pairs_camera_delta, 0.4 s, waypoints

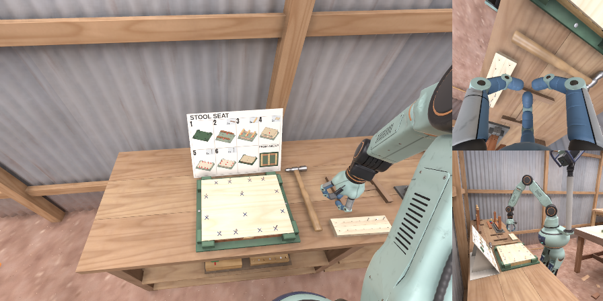R 398 181 720, -1 67 74, -7 -74 67, 16, tips 0 -16 132, 14 8 132, -14 8 132. Base. Head -5 48. Camera 1564, 0 -67 -74

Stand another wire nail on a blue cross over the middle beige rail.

position x=+142 y=+30 z=-12 rotation rx=+0.0 ry=+0.7 rz=+0.0 grip=+1 thumb thumb_x=+0 thumb_y=+0 thumb_z=+0 index index_x=+0 index_y=+0 index_z=+0 middle middle_x=+0 middle_y=+0 middle_z=+0 | base forward=+0 left=+0 turn_left=+0.0
